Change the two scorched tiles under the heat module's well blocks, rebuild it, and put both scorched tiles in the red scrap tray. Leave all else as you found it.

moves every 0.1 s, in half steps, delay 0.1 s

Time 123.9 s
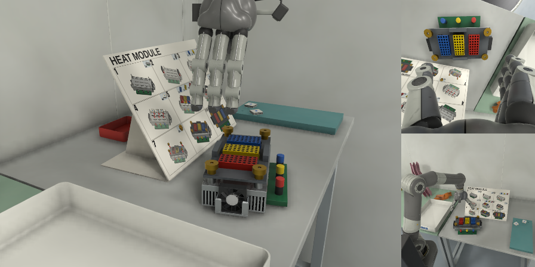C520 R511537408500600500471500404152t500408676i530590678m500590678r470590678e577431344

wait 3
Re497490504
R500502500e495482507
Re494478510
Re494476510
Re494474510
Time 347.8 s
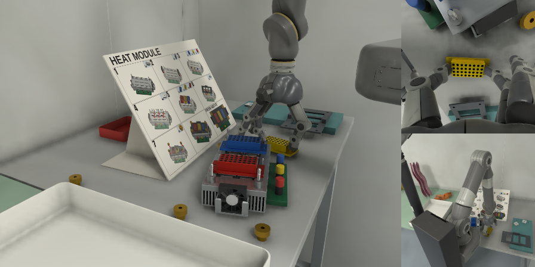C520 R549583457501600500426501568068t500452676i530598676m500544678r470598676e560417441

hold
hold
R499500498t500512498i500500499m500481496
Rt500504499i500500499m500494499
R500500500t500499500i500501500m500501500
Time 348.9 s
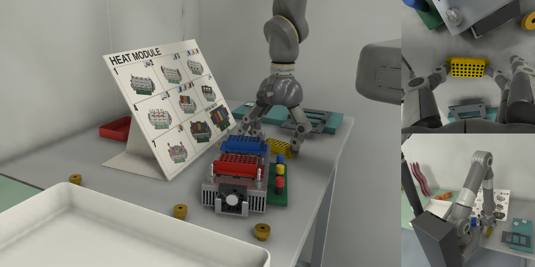C520 R549583457500600500427500568082t500445676i530605672m500551678r470603672e560417441

Ri500513489m500502500r500514490
Ri500515488r500511491
Ri500512490m500499500r500509493
Rm500499500
Ri500504496r500503497
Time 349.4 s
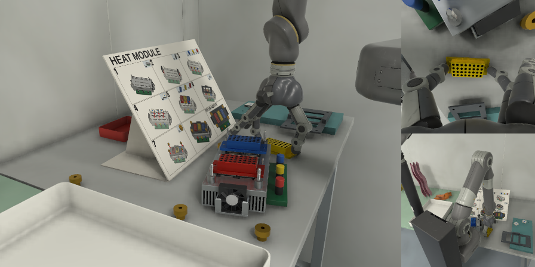C520 R549583457500600500427500568088t500444676i530622660m500555678r470623658e560417441

hold
R500498500r500502498
hold
Rr500503497
Rr500504496
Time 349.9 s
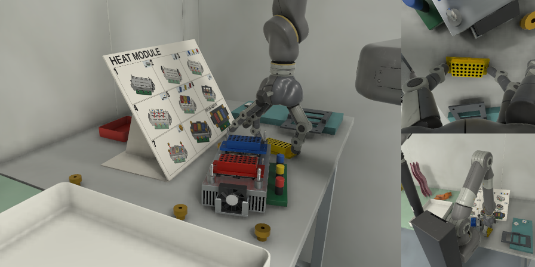C520 R549583457500600500427500568088t500444676i530625657m500555678r470621660e560417441

hold
Rr500503497
R500496500
R500482500
R502464499r500503497
R500444496
R495432489500496500500r500503497
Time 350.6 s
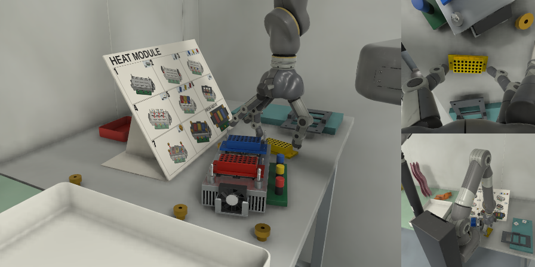C520 R549575456500600500427500568088t500444676i530625657m500555678r470619662e564411435

R485426474500492500500r500503497
R473428455500488500500r500503497
R461448437499484498500r500507494
R454470422499480498500
R450486418499476498500
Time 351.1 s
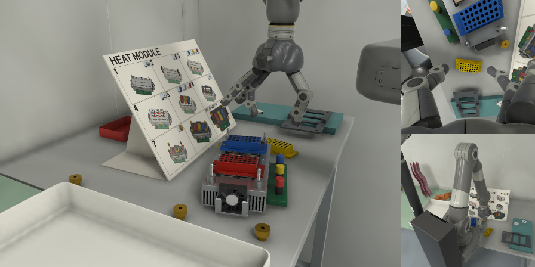C520 R541560443500600500419500558088t500444676i530625657m500555678r470622660e570400415

R450496415499476498500r500503497
R452500414498478501500
R450500415498478501500
R450500415500476500500
R450500415500476500500
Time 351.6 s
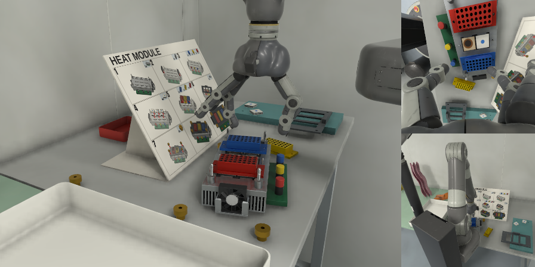C520 R528559419500600501408500538088t500444676i530625657m500555678r470624657e565400404

R451500417498478501500
R457500423498480501500
R467508443498484501500
R479514463498490501500
R489510483
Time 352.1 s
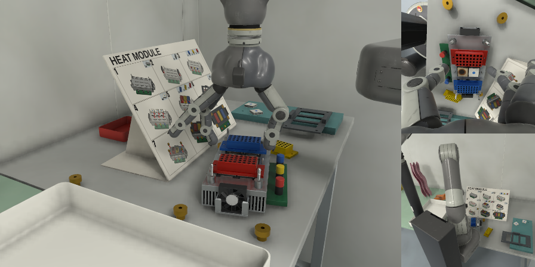C520 R517561401500600500403500523088t500444676i530625657m500555678r470625657e559402396

hold
hold
hold
hold
hold
hold
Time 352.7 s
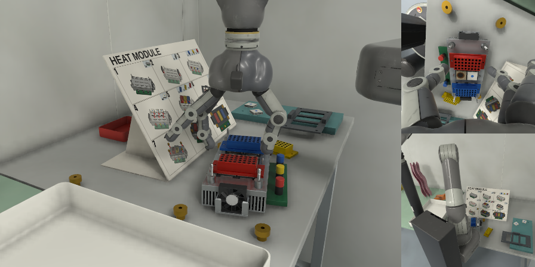C520 R517561401500600500403500522088t500444676i530625657m500555678r470625657e559402396

R500520500
R500538500
R500538500
R500528500
R503514501
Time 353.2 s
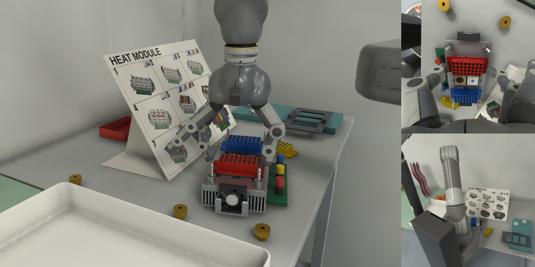C520 R517569401500600500403500522088t500444676i530625657m500555678r470625657e552407397

hold
hold
hold
R500500500t500508500m500492500
Rt500512500m500488500
Rt500512500m500488500
